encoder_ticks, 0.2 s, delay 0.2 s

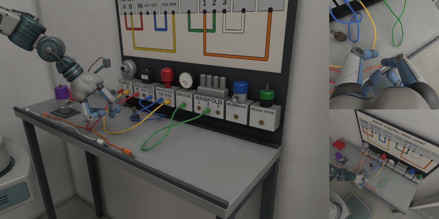R joints -83 105 -4 136 6 16 128, 429 -16 104, 46 -29 -84, -83 -48 -29, 34, tips 0 -33 158, 1 0 151, 0 20 124, -21 0 124. Torso joints 561. Base. Camera 60 -771 431, 57 74 -36, 78 -63 -5
1107,3246,1998,3598,2113,2225,3509,34,0,-33,158,1,0,151,0,20,124,-21,0,124,561,0,0,2048

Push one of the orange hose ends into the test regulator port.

1166,3240,2057,3620,2159,2172,3639,34,0,-33,158,1,0,151,0,21,125,-20,0,124,561,0,0,2048
